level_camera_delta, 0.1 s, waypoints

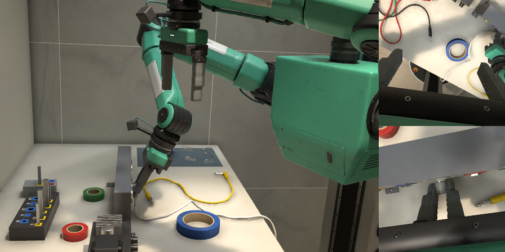R -114 461 1058, -44 90 -6, -13 0 99, 13. L -10 154 849, 0 100 0, -51 0 86, 110. Camera 545, 1 26 97, 100 -5 0

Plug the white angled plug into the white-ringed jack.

R500499500500499500515 L501500499500500500500
